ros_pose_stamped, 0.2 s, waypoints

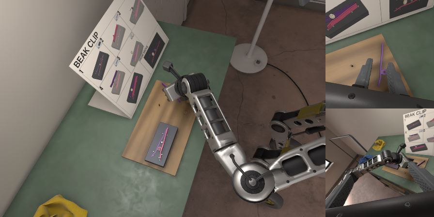R 362 66 418, 36 85 -39, 79 -50 -35, 110. L 574 250 72, 54 -22 -81, -39 -92 -1, 29. Camera 305 629 797, 31 -36 -88, -83 -55 -6
right_pose: {position: {x: 0.3617, y: 0.0663, z: 0.4184}, orientation: {x: -0.771, y: -0.314, z: -0.394, w: 0.389}}
right_gripper: {position: 0.1100}
left_pose: {position: {x: 0.5737, y: 0.2496, z: 0.0720}, orientation: {x: 0.932, y: -0.192, z: 0.301, w: 0.057}}
left_gripper: {position: 0.0292}

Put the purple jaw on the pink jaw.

right_pose: {position: {x: 0.3617, y: 0.0664, z: 0.4181}, orientation: {x: -0.771, y: -0.314, z: -0.394, w: 0.389}}
left_pose: {position: {x: 0.5790, y: 0.2383, z: 0.0619}, orientation: {x: 0.938, y: -0.155, z: 0.307, w: 0.048}}
